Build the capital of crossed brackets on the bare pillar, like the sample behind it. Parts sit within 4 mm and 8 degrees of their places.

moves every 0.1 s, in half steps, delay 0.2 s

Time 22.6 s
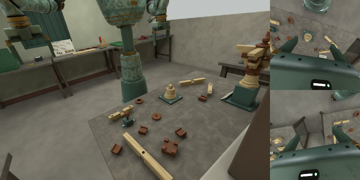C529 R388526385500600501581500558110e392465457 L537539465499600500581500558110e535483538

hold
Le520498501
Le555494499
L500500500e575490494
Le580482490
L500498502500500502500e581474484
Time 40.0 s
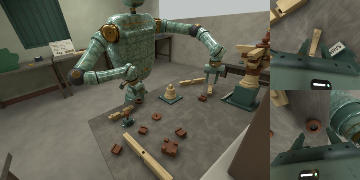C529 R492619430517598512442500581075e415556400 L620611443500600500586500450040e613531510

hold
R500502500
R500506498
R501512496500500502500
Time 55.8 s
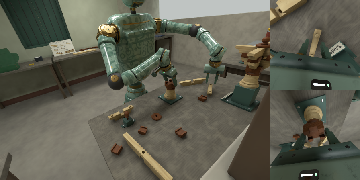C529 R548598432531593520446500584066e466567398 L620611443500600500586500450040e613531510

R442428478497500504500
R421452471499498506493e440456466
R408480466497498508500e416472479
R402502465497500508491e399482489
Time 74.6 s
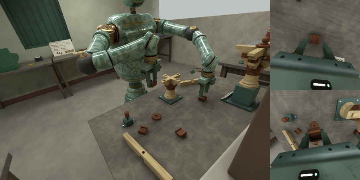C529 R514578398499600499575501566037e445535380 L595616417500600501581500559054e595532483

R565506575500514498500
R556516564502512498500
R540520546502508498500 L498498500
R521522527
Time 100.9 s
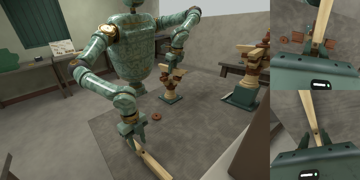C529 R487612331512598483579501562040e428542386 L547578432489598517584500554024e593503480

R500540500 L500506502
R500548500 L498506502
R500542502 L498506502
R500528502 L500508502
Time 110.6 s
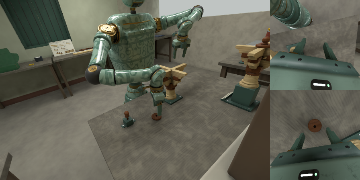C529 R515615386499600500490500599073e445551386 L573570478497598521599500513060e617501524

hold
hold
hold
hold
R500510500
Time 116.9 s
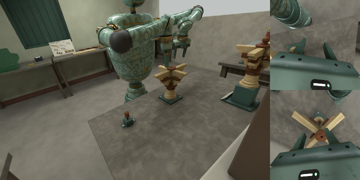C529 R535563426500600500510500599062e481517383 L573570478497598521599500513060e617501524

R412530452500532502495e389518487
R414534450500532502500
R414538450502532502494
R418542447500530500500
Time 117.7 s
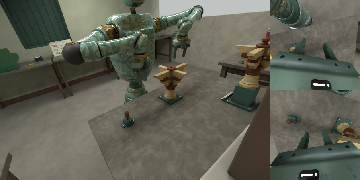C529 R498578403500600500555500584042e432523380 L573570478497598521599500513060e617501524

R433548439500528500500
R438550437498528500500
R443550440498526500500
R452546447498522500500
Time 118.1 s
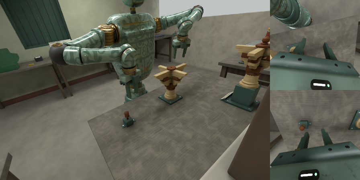C529 R483589389500600500571500570042e414523388 L573570478497598521599500513060e617501524

R465538461500516500500
R479528477500510500500
R491518491
R498506498
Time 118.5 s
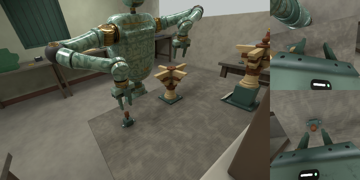C529 R474599379500600500581500559042e407523392 L573570478497598521599500513060e617501524

hold
hold
hold
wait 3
R502510502
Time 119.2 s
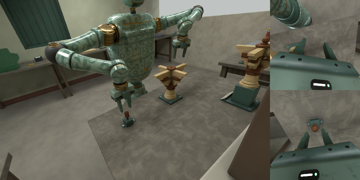C529 R473600378500600500581500558042e406523393 L573570478497598521599500513060e617501524

R502524502500502502500
R500542502
R500552500
R500544502
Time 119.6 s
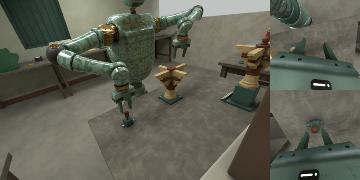C529 R474604378499600500582501558042e407524392 L573570478497598521599500513060e617501524

R498530502
R500514502
hold
hold
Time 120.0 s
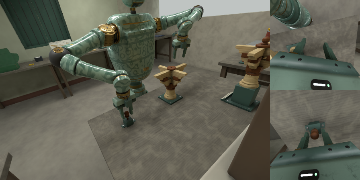C529 R473613378498600500582501558042e410527391 L573570478497598521599500513060e617501524

R498498500500500500460
R498498500500500500460
R500500500500500500472
hold
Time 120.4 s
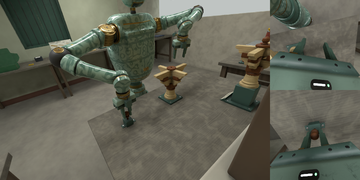C529 R473613378499600500582501558024e410528391 L573570478497598521599500513060e617501524

R500496500
R500480500
R500458500
R502432500
R508416503500496500500
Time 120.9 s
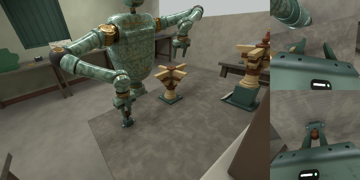C529 R473611378499600500582501558024e409527391 L573570478497598521599500513060e617501524

R534418515500488500500
R563428526500480500500
R578438533500474500500
R582442535500472500500
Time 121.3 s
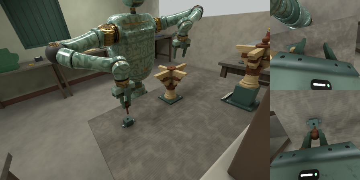C529 R477595380499600499579501561024e408523391 L573570478497598521599500513060e617501524

R584444539500472500500e580498460
R581444541500470500500
R581446545500470500500
R581448547502472500500
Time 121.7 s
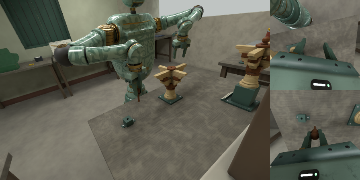C529 R494582388499600499566501575024e423524384 L573570478497598521599500513060e617501524

R578450551502472500500
R576452552500470500500
R576452554500470498500
R575454558500470498500
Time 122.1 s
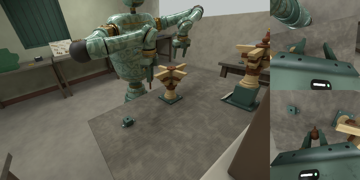C529 R512570398499600500547501588024e444521378 L573570478497598521599500513060e617501524

R575456562500470500500
R574458564500470500500e599476515
R572462568502470498500e596482523
R570468570502470498500e593480530
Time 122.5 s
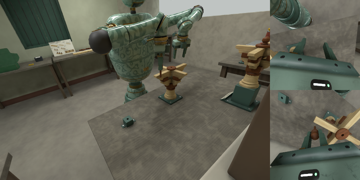C529 R529560411499600499526501597024e466513379 L573570478497598521599500513060e617501524

R560478564500472498500e582488533
R549492557500476498500e569502531
R532506536500484498500
R516514518
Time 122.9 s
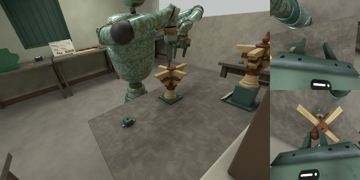C529 R543553426499600500503500600024e486509385 L573570478497598521599500513060e617501524

R505512507500498500500
R500504502
hold
hold
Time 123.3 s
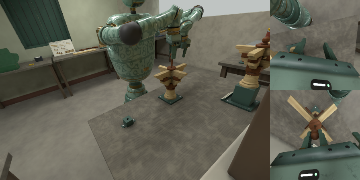C529 R548555432499600500496500600024e492511389 L573570478497598521599500513060e617501524

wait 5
R498500500
hold
R498500500
hold
hold
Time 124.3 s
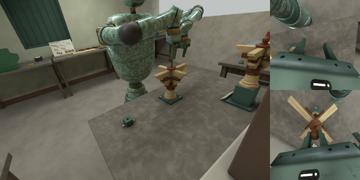C529 R548555431499600499496501600024e492512388 L573570478497598521599500513060e617501524

R498500502
R498502502
R498506502
R498508502502500498500
R500510502
R500512500500500500500
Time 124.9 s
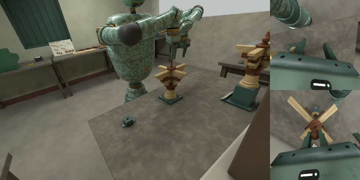C529 R548556431499600499496501600024e492512388 L573570478497598521599500513060e617501524

R500516500
R500518502
R498520502
R498522500
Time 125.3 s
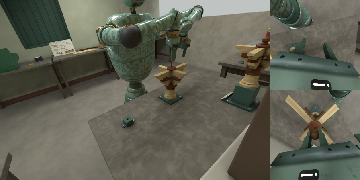C529 R548559431500600500496500600024e491515388 L573570478497598521599500513060e617501524

R500522500
R500520502
R500520502
R498522500
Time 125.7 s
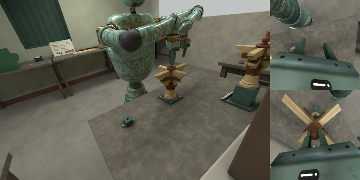C529 R547564431500600500496500600024e491518388 L573570478497598521599500513060e617501524

R498518500
R500510500e500518502
R500504502e502512502
hold
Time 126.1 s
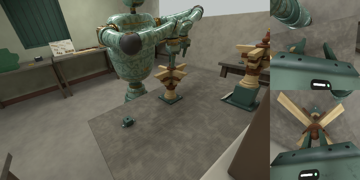C529 R547569431500600500496500600024e491522388 L573570478497598521599500513060e617501524

hold
hold
R500500500500500500510
hold
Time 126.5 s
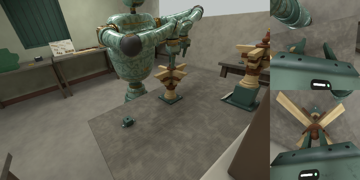C529 R547569431500600500496500600024e491523388 L573570478497598521599500513060e617501524

hold
hold
R498488502
R498468502
R499442494500502500500
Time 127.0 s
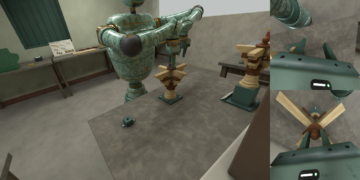C529 R548569431499600500496500600034e491523388 L573570478497598521599500513060e617501524

R498418484500504500500
R493414461500510500506e477432491
R489428432500520500500e460448485
R487452412500526500514e452470482
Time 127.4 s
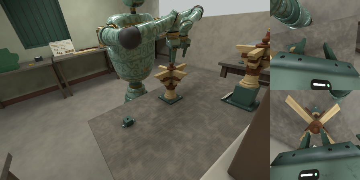C529 R547557430500600500497500600034e490513387 L573570478497598521599500513060e617501524

R487476399500528500500e452492482
R486498395500528502506e452508482
R486514395498530502500
R486524403498528500500
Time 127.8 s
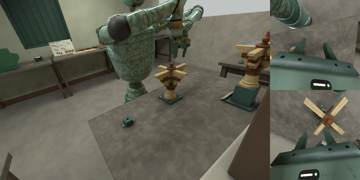C529 R545546412500600501515499599054e480506383 L573570478497598521599500513060e617501524

R489530416498522500500
R492530438498516500500
R495526465498510500500
R498518486498506500500
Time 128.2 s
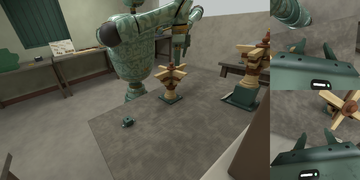C529 R543551391500600500534500594060e473510380 L573570478497598521599500513060e617501524

R499508496
hold
hold
hold
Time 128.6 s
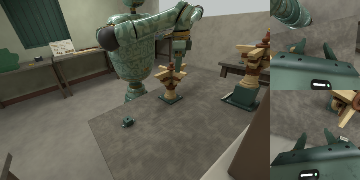C529 R542555385500600500539500592060e472513380 L573570478497598521599500513060e617501524

hold
hold
R501498504
hold
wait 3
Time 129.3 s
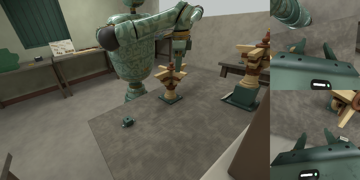C529 R542555386500600500539501592060e472513380 L573570478497598521599500513060e617501524

hold
hold
hold
hold
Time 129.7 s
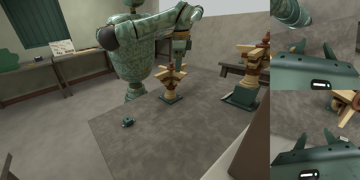C529 R542555386500600500539501592060e472513380 L573570478497598521599500513060e617501524

hold
hold
hold
hold
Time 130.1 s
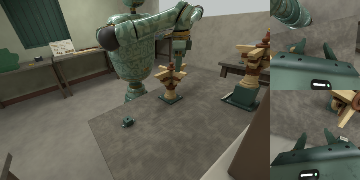C529 R542555386500600500539501592060e472513380 L573570478497598521599500513060e617501524

done
